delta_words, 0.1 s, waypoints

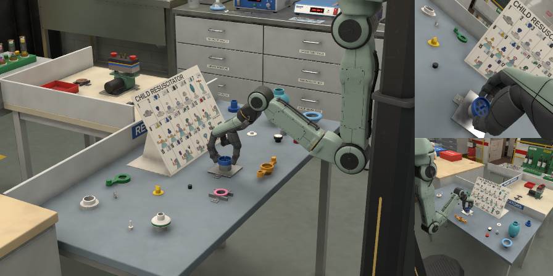R 42 946 2057, 0 100 0, -88 0 47, 42, tips 19 24 149, 31 86 150, 8 86 150, -14 51 67. Base. Camera 994, -1 39 92, 100 2 0

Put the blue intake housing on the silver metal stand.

R right 0 tipaway 0 open 2t500499500i500502500m500502500r500500500 B500500500
